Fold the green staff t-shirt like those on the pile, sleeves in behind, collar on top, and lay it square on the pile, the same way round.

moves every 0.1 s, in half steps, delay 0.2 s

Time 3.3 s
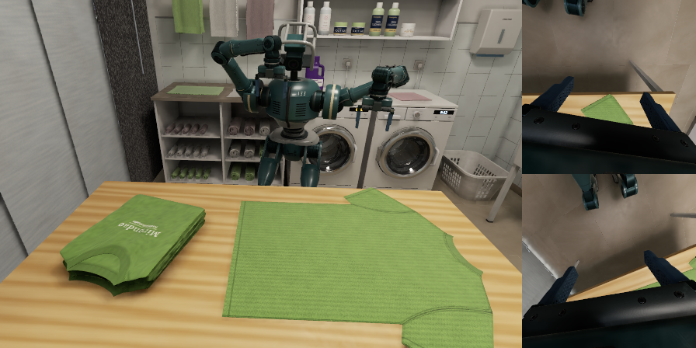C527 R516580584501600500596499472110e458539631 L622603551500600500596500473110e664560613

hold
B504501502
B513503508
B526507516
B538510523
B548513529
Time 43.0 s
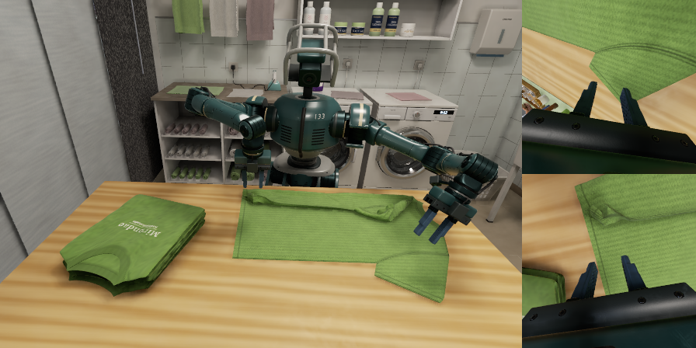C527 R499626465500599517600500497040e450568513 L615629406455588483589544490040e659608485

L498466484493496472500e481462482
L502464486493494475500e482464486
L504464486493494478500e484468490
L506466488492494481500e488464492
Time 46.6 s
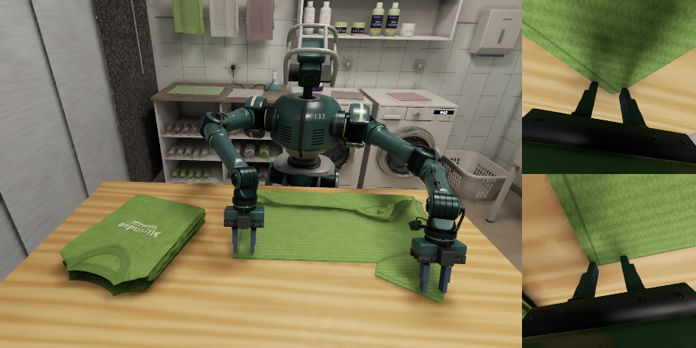C527 R494653415499596473600500497037e464586498 L615652383500595469600499497037e639604471

R500500500 L502502499
R500502500 L500504500
R501506502 L500506500
R500508503 L500506500
R498508501 L501506502
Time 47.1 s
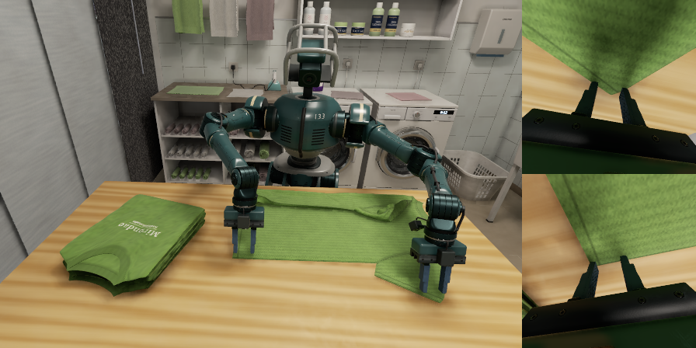C527 R494653416499596473600500497037e464586498 L615652383500595469600500497037e639604471

R500506500 L498506501
R500506500 L500506500
R500506500 L500508500
R500508500 L501508502
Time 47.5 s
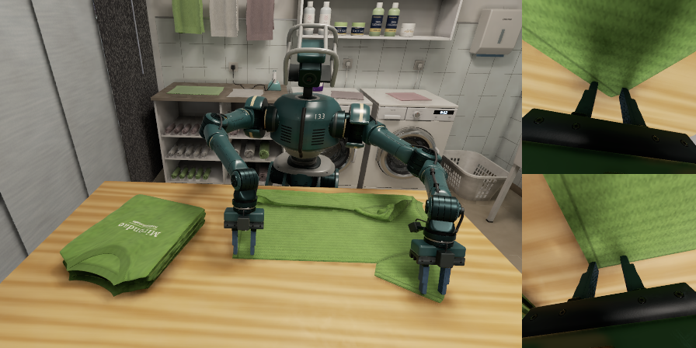C527 R494654416499596473600500497037e464586498 L615654383500595469600499497037e639605471

R501508502500500500497 L501506502
R501508502 L500508500
R500510500 L500510500
R500500500 L500502500
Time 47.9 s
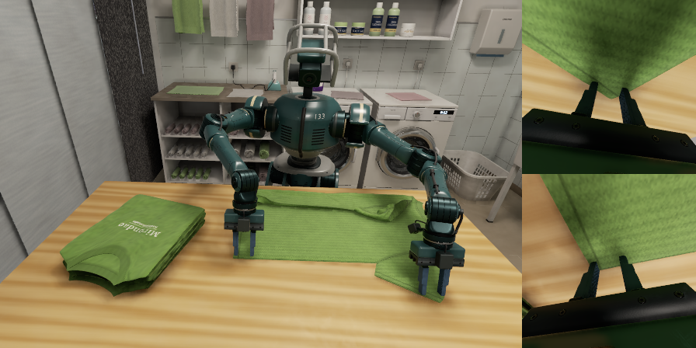C527 R494655416499596473600500497035e464587498 L615655383500595469600500497037e639605471

hold
hold
hold
hold
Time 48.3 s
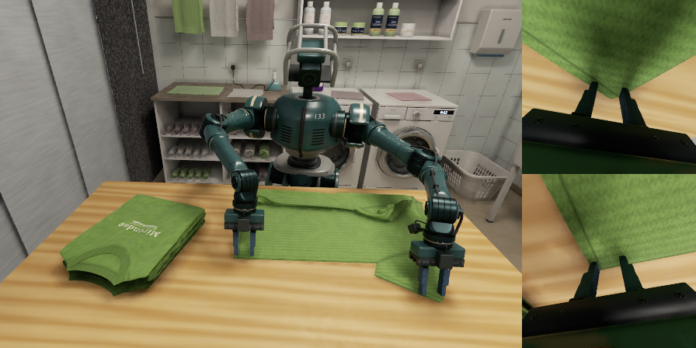C527 R494655416499596473600500497034e464587498 L615655383500595469600500497037e639605471

hold
R500502500
R500504500
R500506500 L500506500
hold
R500506500
R500508500 L500508500
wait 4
R500510500
L500510500
R500508500500500500496 L500510500500500500493
L500508500
hold
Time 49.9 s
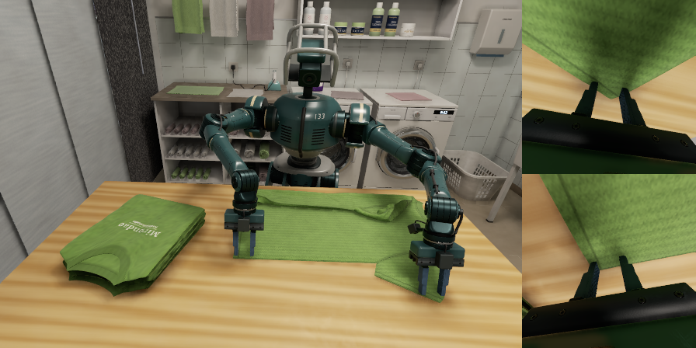C527 R494655416499596472600500497035e464587498 L615655383499595468600500497036e639606471

R500510500502500499500
R500508500502500499494 L502510499502500499496
R502508499
R502510499502500499496 L502508499502500499494
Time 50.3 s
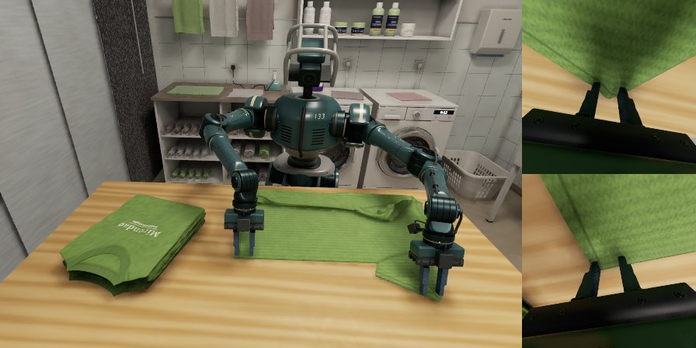C527 R494655416499596472600500497031e464587498 L615655383499595468600500497030e640606471

R503508500
R503510500500500500494 L502508499502500499496
hold
R503508500503500500495 L502510499500500500494
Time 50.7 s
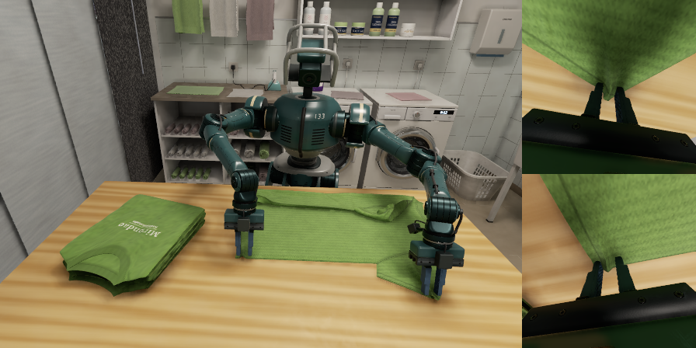C527 R494655416500596472600500497018e464587498 L615655383499595469600500497018e639606471

hold
R504508499500500500496 L502508499502500499497
R504510499
R502510499502500499497 L502510499500500500497
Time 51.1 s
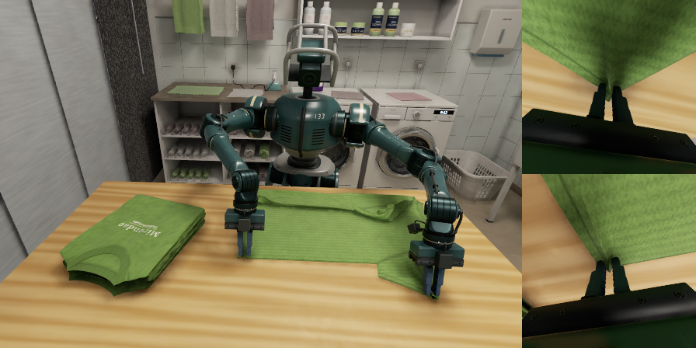C527 R494655416499596473600500497009e464587498 L615655383499595468600500497009e639606471

R504508499502500499500
hold
L502508499
hold
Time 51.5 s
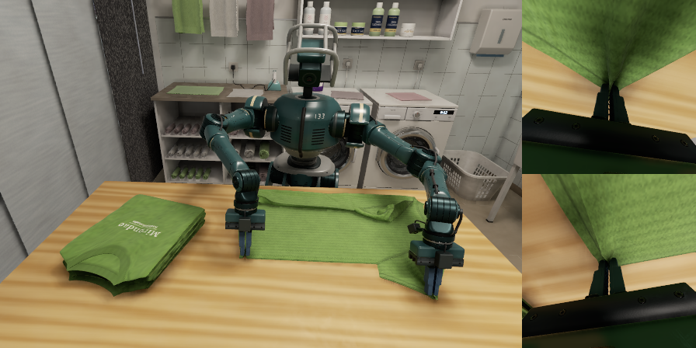C527 R495655416499596472600500497005e464587498 L615655383499595468600500497004e639606471

R504510499502500499490
hold
L502510499
R502508499
hold
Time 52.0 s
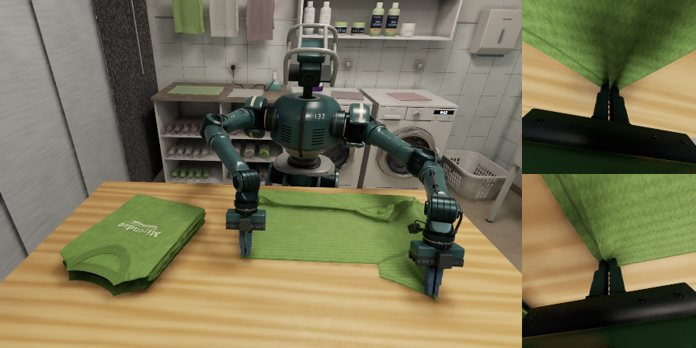C527 R495655416499596473600500497004e465587498 L615655383499595468600500497004e639606471

R502510499500500500500
hold
L502508499
hold
R500508500 L502510499
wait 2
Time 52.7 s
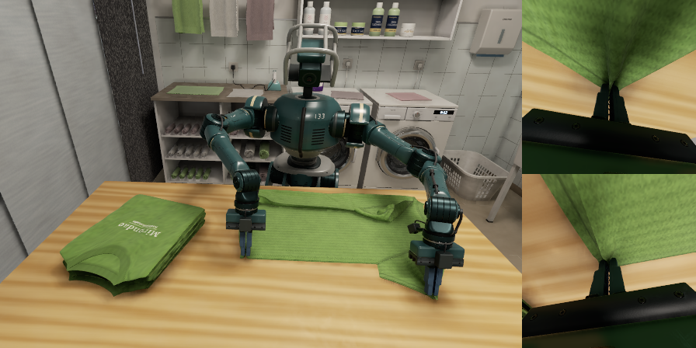C527 R495655416499596472600500497004e465587498 L615655383499595468600500497004e639606471

hold
L502508499
R502510499
hold
hold
L502510499
hold
R502508499
hold
hold
L502508499
hold
R502510499
hold
L502510499
R500508500
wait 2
R502510499
